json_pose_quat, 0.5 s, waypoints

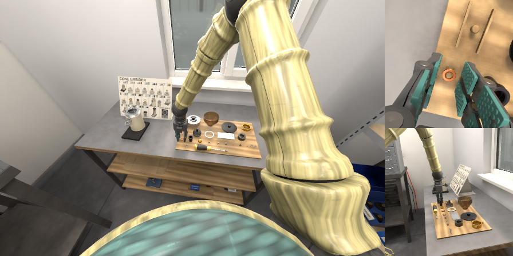R 685 -98 31, 1 1 -100, -39 -92 -1, 31. Camera 129 -21 666, 69 -18 -70, -26 -97 0
{"arm": {"position": [0.685, -0.098, 0.031], "rotation": [0.004, -0.980, 0.199, -0.004], "gripper": 0.031}}

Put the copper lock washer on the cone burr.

{"arm": {"position": [0.684, -0.098, 0.029], "rotation": [0.005, -0.980, 0.199, -0.005], "gripper": 0.012}}
